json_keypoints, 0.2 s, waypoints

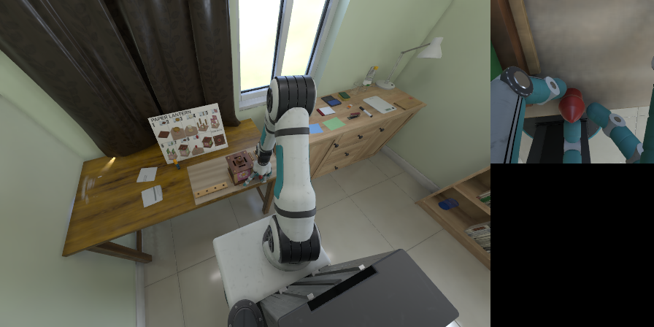R 468 -127 778, 0 0 -100, -87 -49 0, 31, tips 0 -23 145, 111 -36 131, 13 19 145, -14 19 145, -110 -36 132. Base. Head -22 53. Camera 11 158 1621, 56 -22 -80, -37 -93 0
{"arm": {"points": [467.2, -126.5, 898.0, 489.7, -114.2, 778.1, 445.5, -138.8, 778.0], "thumb": [0.0, -23.0, 145.0], "index": [110.7, -36.0, 131.2], "middle": [13.4, 18.7, 145.2], "ring": [-13.9, 19.3, 145.4], "little": [-110.0, -35.9, 131.9]}, "base": [0.0, 0.0, 0.000], "head": [-0.381, 0.928]}

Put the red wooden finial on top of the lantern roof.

{"arm": {"points": [467.9, -126.4, 897.8, 491.0, -113.7, 777.8, 444.6, -139.5, 777.9], "thumb": [0.0, -23.0, 146.5], "index": [112.9, -36.4, 129.0], "middle": [13.4, 18.3, 146.7], "ring": [-14.0, 18.9, 146.9], "little": [-113.1, -36.9, 129.2]}}
